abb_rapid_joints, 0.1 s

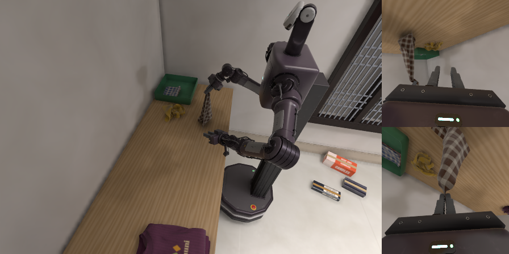R joints -14 -5 -8 133 1 -85 -40, 456 -145 351, 56 15 -82, -60 75 -28, 3. L joints 47 83 -113 126 30 -4 38, 387 191 285, 72 -55 -43, 67 71 20, 27. Torso joints 938. Base. Camera 323 1004 1145, 14 -69 -70, -97 -22 2
T_ROB_R: MoveAbsJ [-13.8,-4.5,-7.7,132.5,1.2,-84.6,-40.1], vmax, fine, tool0;
T_ROB_R: g_MoveTo 3.4;
T_ROB_L: MoveAbsJ [46.9,83.2,-113.1,125.9,30.2,-4.1,37.7], vmax, fine, tool0;
T_ROB_L: g_MoveTo 27.0;
Set_torso [937.6];
Set_base [0.0,0.0,0.0];

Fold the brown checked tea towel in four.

T_ROB_R: MoveAbsJ [-13.8,-5.4,-7.0,132.3,0.9,-84.6,-41.0], vmax, fine, tool0;
T_ROB_R: g_MoveTo 0.0;
T_ROB_L: MoveAbsJ [47.0,82.9,-113.0,125.9,30.1,-4.6,37.6], vmax, fine, tool0;
Set_base [-4.4,4.9,0.4];
